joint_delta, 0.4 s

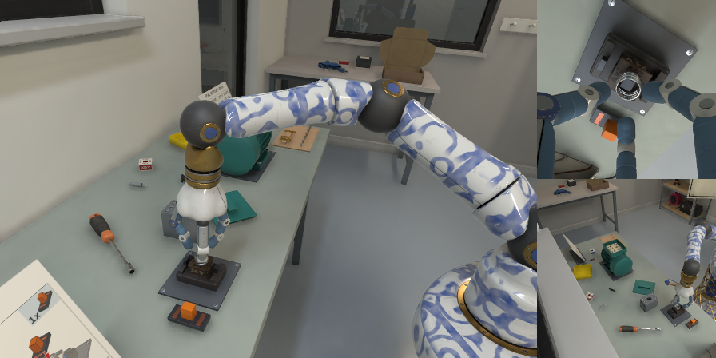R joints -117 -65 -103 76 -63 81 -139, 571 -250 93, 6 -2 -100, -84 55 -6, 34, tips 0 -25 147, 22 12 147, -22 12 147. Torso joints 462. Base. Camera 608 251 536, -27 -82 -50, -96 28 6

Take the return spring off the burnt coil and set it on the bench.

R480487491452511538471501t500500500i500500500m500500500
